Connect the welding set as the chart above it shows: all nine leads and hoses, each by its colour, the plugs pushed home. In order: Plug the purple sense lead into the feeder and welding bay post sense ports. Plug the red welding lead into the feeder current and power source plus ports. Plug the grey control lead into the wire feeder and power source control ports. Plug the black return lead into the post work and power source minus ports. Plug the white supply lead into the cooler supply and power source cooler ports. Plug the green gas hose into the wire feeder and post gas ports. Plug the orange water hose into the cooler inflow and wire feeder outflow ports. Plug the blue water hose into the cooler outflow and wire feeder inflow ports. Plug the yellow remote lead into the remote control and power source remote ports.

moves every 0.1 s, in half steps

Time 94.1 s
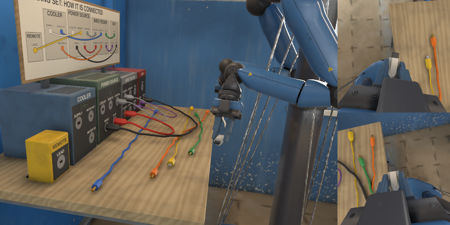C516 R576578600511584553598499481026e649533572 L544579455478588459412501548026e622531432

R493498493500498502500 L494498499500504500500
R483494487501494504500 L486494501500506500500
R467488476501486506500 L474488503500510502500
R448486465504480507500 L460484506500514502500
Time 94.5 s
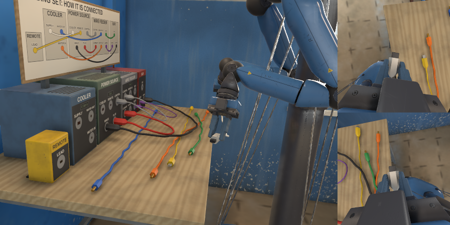C516 R570576596504583555599503488026e647534578 L540577455475588460415500553026e622532436

R432482454504476511500 L446480507500520500500
R422478446502472512500 L436478506500524500500
R417474441502468510500 L432476507500524502500
R417474439502468508500 L434474505500524502500
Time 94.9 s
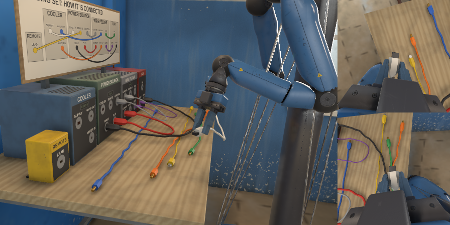C516 R553572584485581556599511511026e633540587 L526572456468588465426500567026e619538447

R417476439501468506500 L434474505500526500500
R417476439502468502500 L434474507498526502500
R417474441502468500500 L434474509498526502500
R417474439502468498500 L434474507500526500500
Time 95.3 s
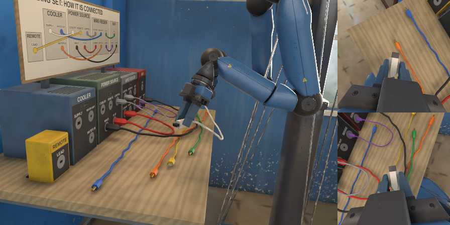C516 R537567572472580552594512532026e617546582 L513567457461588471439500579026e608543456

R417474439502468498500 L432476507500524500500
R417476441502468500500 L434476507500524502500
R417478439502468500500 L434476507500526502500
R419480439502468498500 L434480509500526502500
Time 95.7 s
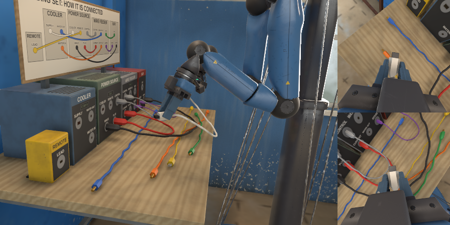C516 R516561556460580545582509557026e601549572 L496561459455587480458499591026e594547462

R418486437501468496500 L434488509500526500500
R416496437501468496500 L434496507500526500500
R416504437499466496500 L432504507502524502500
R416512437497466494500 L433512509502524502500
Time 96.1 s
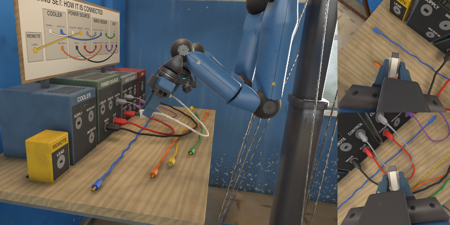C516 R500560544454581536567506574026e587548562 L483561460453587489474499597026e580549464

R417516439496468493500 L434514509500526502500
R419516439499468494500 L436514506500526502500
R418516437499466494500 L434514507500526502500
R419516439498468492500 L434514507500526502500
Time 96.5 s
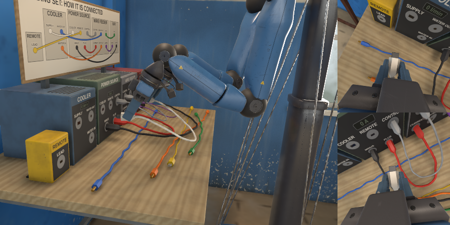C516 R479565528451584522544503590026e573544554 L466565462450587500497498600026e569548464

R419516439500468492500 L434514509500524502500
R419516439501468494500 L434516509500524502500
R416518445499470494500 L433518509500524500500
R416522455499474496500 L431520510500520500500
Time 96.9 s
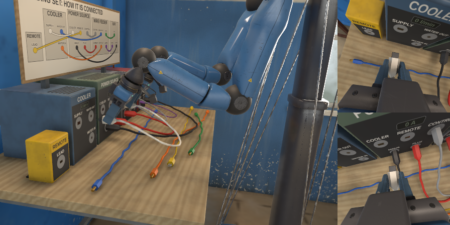C516 R462568516452587512525500597026e558536547 L452569464451587509514498599026e556546463

R427524480500484498500 L433522511500512502500
R441524501 L441522512
R459520508 L459516510
R477512507500500500500 L477508507
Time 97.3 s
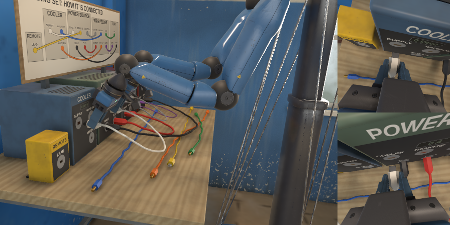C516 R448573514452587509518500598026e548529544 L439574466451586511519498598026e546543462

R493504504 L493502504500500500500
R500500502
hold
hold
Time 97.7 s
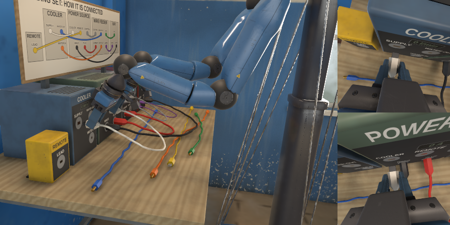C516 R447574514452587509518500598026e547528544 L438574466451586511519498598026e545542462

L500500500
hold
hold
R492498502 L492496502500500498500
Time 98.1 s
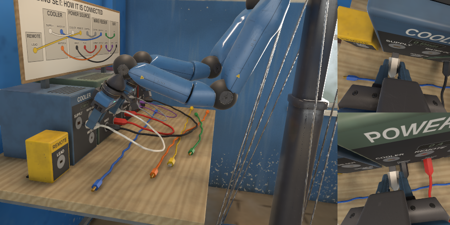C516 R447574514452587509518500598026e547528544 L438574466451586511519498598026e545542462

R485496505 L485496505498502498500
R483496505 L485498505
R487500505 L486500503
R488500502 L488498502
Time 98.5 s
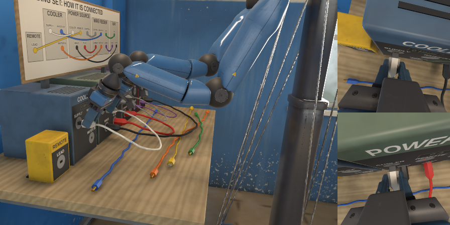C516 R444574515452587509518500598026e544526544 L435574467452587511520499598026e541541463

R490500500 L492500502
R492500502 L492500502
R490500502 L488500502
R482500503498500502500 L482500503
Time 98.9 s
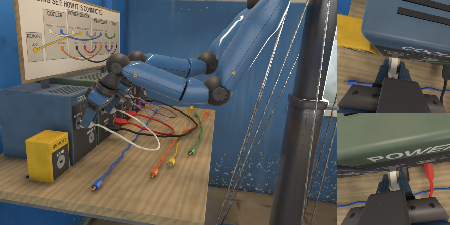C516 R442574515452587509518500598026e542524544 L433574467452587511520499598026e539540463

R474498505 L473500505
R463498507 L461500508
R453498509 L455500509
R445500511 L445500511
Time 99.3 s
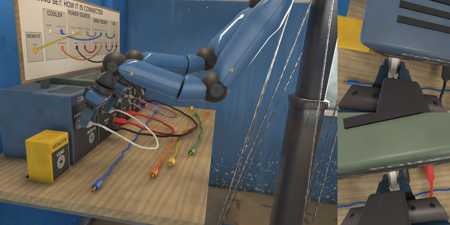C516 R440574515454588508517500598026e538521543 L432574468454588511520498598026e535537463

R439500510 L437502510
R445500509 L439502510
R449500508 L449500510
R466500505500498508500 L467500507500500508500
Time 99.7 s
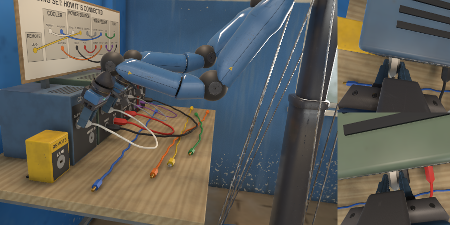C516 R440574516454588509518499598026e536518543 L431574468455589511520498598026e533536463

R484500501 L484500503
R498500500 L496500501
R506500499 L506500501
R506498501 L504500501
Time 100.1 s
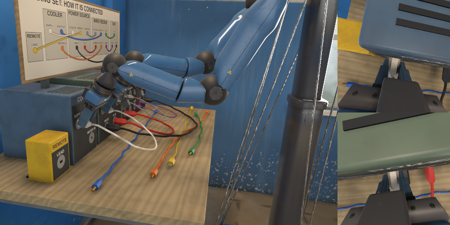C516 R440574516452587508517500598026e541524544 L431574468452587511520499598026e537539463

R506498501
hold
hold
hold
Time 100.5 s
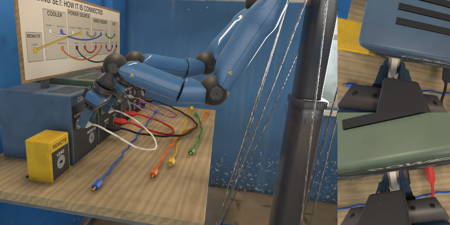C516 R440574516451587508517500598026e541524544 L431574468452587511520499598026e538539463

R504496499 L506498501 B500500500
R504496499500500500500
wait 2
R504498501500500500513 L506498501500500500513
hold
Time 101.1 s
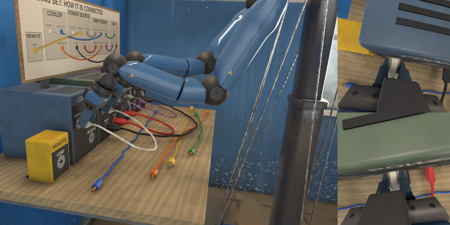C516 R440574516451587508517500598026e541524544 L431574468451587511520499598026e538539463

hold
hold
hold
L504498501
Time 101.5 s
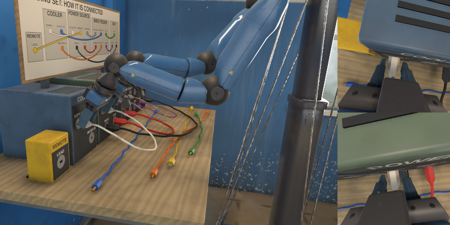C516 R440574516451587508517500598039e541524544 L431574468452587511520499598039e538539463

hold
hold
hold
hold
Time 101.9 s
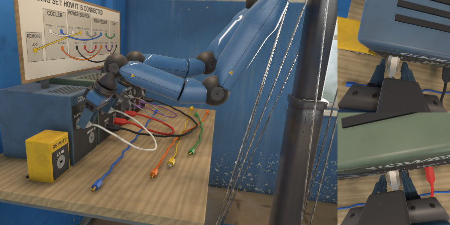C516 R440574516451587508517500598039e541524544 L431574468452587511520499598039e538539463

R508490498 L507490496
R518482497 L515480495
R530468496500502500500 L527468495500498500500
R541460502500504500491 L537458493500496500491
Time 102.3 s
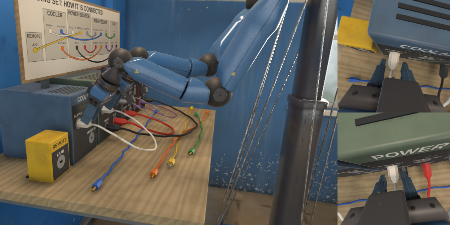C516 R445569515451587509518500598039e544527544 L436569467451587510519499598039e540540463

R557470519500514500500 L554468493500486500500
R573490539502524500500 L568488495500474500500
R580506552500530500500 L573504498500468500500
R581516557500534500500 L573512500500466500500
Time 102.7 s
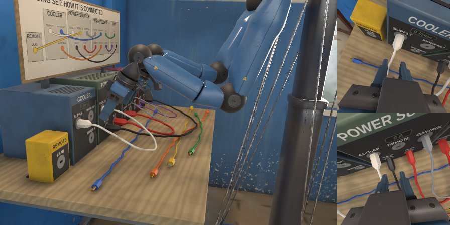C516 R458567523453587516533501594030e555535548 L448566466450587502502498600030e552545464

R579520560502534500500 L573516500500466500500
R577522558502534500500 L571518498500466498500
R574522553500532498500 L567520497500468498500
R571522551500530498500 L563520498500470500500
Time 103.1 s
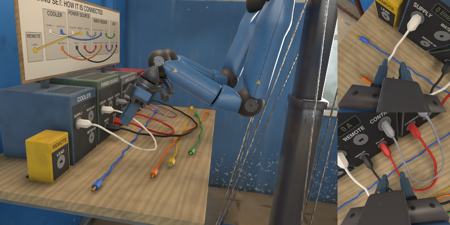C516 R477572537460587528558500582030e568542554 L466571466452587488473499596030e567548465

R567522550502528500500 L561520498498472500500
R562522547502526500500 L559520499498474500500
R562520545500526500500 L556520497500474500500
R562520545500526500500 L555522497500472498500
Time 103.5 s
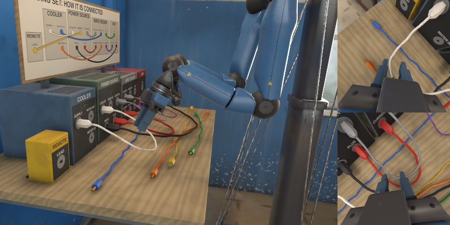C516 R490576546465587535571500570030e579546560 L477575465455587479456499590030e579549464

R560520543502526500500 L555522499500474498500
R560520543502526500500 L557522499500474500500
R562520543500526500500 L556520497500474500500
R561520543500526500500 L557520499500474500500
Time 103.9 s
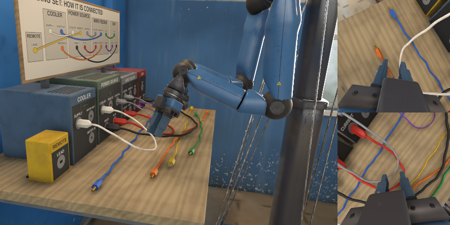C516 R505581557474587542585500552030e589548565 L491580465461587469437499577030e588548461

R562520543500526498500 L557520499500474500500
R562520543500526498500 L557522499500474498500
R561520543502526500500 L557522499500474498500
R560520543502524500500 L557522499500474500500
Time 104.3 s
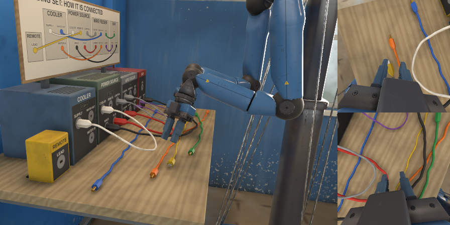C516 R517585566482587547593500536030e599549570 L503584465468587462424500565030e595547457

R560518543500524500500 L555520497500474500500
R561518543500526500500 L556520497500472498500
R561520543500526500500 L557520499500472498500
R562520543500524500500 L555520501500474500500
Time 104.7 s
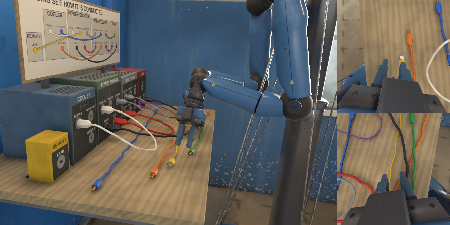C516 R531589575491587549598500518030e610548574 L515589464476587456412500548030e599545452

R557518540502524500500 L553520500500476500500
R550516535502522500500 L547518499500478500500
R535510524500514500500 L533512500500484500500
R521506514500508500500 L520508500502492498500
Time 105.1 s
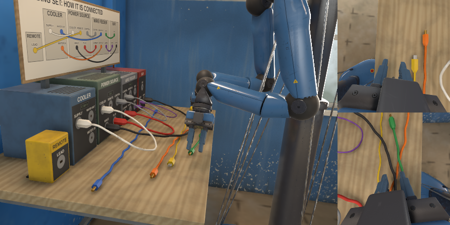C516 R541593583499587550600500502030e619546576 L525593464483586452406500533030e602544448

R509504506 L508504500502496498500
L502500500
hold
hold
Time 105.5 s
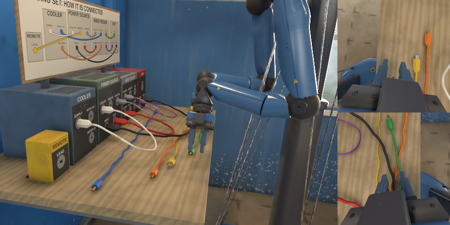C516 R543593584500586550600500501030e620546576 L527593465485587453405500531030e602544448

R500498500 B501497500
B501488500
B502474500
B504462500
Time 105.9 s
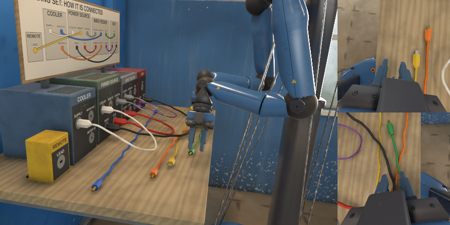C516 R543592590500586551600500501030e620546581 L527594470485587453405500531030e602544453

B505454500
B505451500
B505451500
B504456500
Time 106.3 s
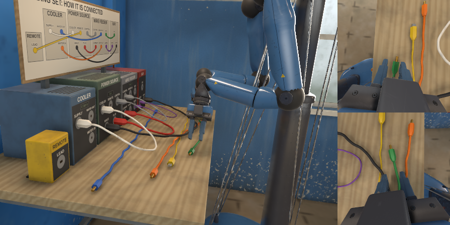C516 R545593614500587550600500501030e622546602 L529593495485587452405500531030e604544474

B503465501
B502477501
B501489500
hold
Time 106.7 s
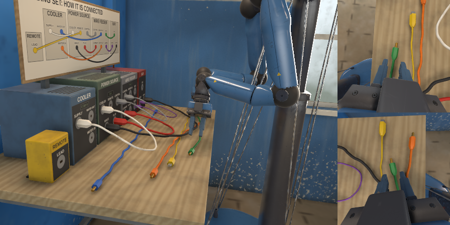C516 R546593623499587550600500501030e623546614 L530593504485587452405500531030e605544486

hold
hold
hold
hold
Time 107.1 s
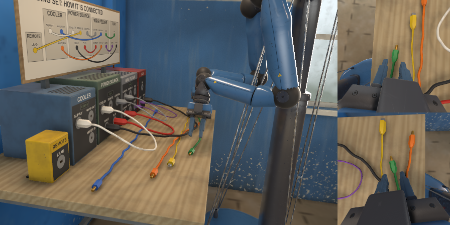C516 R546593621500586550600500501030e623546614 L530593502485587453405500531030e605544485

R500508512500498500500 L498504498 B500500500
R500514518500496500500 L494512489
R499524525500494500500 L489526476
R498534529500492500500 L488536468500502500500
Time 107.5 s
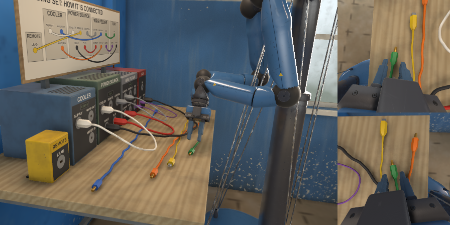C516 R546597626498586550600500505030e625545613 L528597498485587453405501531030e606544487

R500540529500494500500 L488538472
R501538524500496500500 L493536483
R501530514 L496530491498500502500
R500522508 L497520494
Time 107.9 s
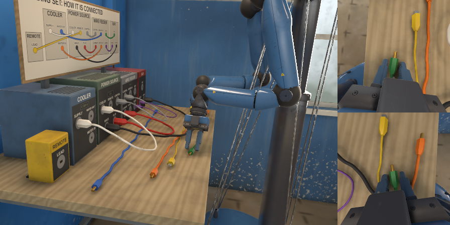C516 R545604630497587550600500507030e626545611 L527604495484586452405500532030e608544489

L500510498
hold
hold
R502500500500500500470 L500500500500500500470
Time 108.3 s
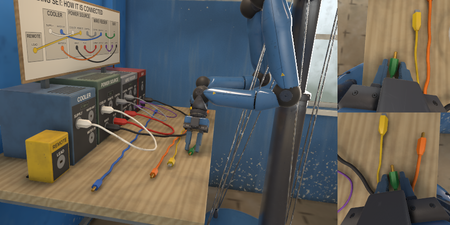C516 R545606630497586550600500507030e626545610 L527606495484586452405500532030e608544489

hold
R500500500
hold
hold
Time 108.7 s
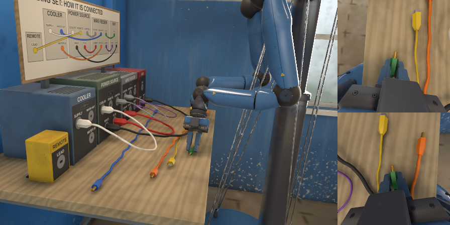C516 R545606631497587550600500507020e626545610 L527606495484586452405500532019e608544489

hold
hold
hold
R500490498500498500500 L500490500500502500500
R499478496500494500500 L500478502500506500500
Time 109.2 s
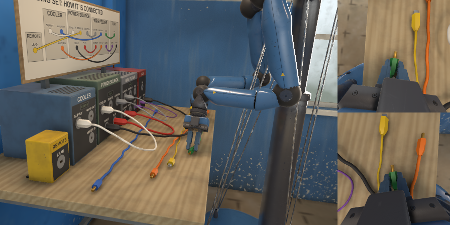C516 R545604630496587550600500508019e626545611 L526604495483586452406500533019e608544489

R499460494500488500500 L501460506500512500500
R496440493500484500500 L502440510500516500500
R496420489500478500500 L501420514500522500500
R495408487500474500500 L500408518500526500500
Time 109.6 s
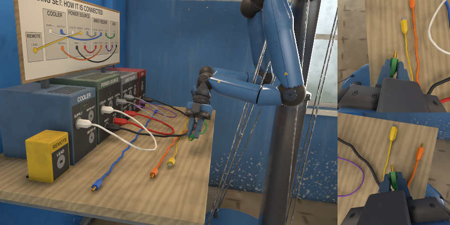C516 R545590628489587549597500523019e630544612 L527589497476586455411500547019e611542486

R488406490500472500500 L496406529500528500500
R479412496500470500500 L488412543498530502500
R471428506500472500500 L477428562498530502500
R462442514500474500500 L470444575499530504500
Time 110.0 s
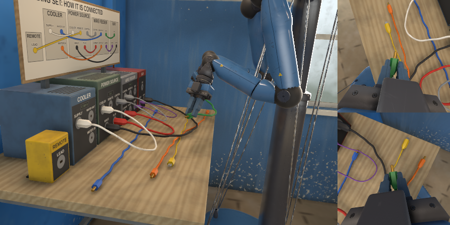C516 R541573628479587545591500542019e629544611 L524573506467586461423499563019e606543483

R456456517500476500500 L464456587499528506500
R455464519502478500500 L461462591501526506500
R455468521502478500500 L463466593501524506500
R456468523500478500500 L463470593501524506500
